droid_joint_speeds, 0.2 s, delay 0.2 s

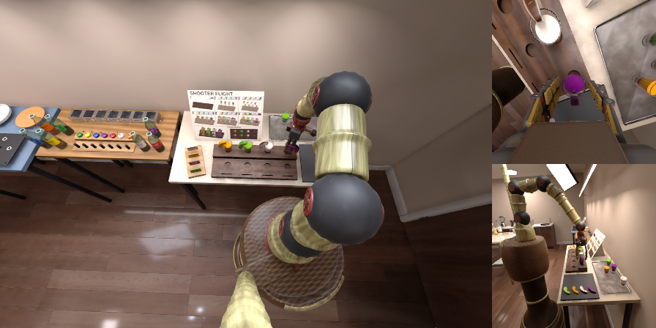R joints 32 3 73 71 1 33 -77, 457 -268 129, 0 0 -100, 70 -71 0, 64. Torso joints 423. Camera 35 165 1034, 40 -16 -90, -37 -93 0

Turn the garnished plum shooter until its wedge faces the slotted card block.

[0.00, 0.01, 0.00, -0.01, 0.00, 0.00, 0.00, 0.68, 0.000]
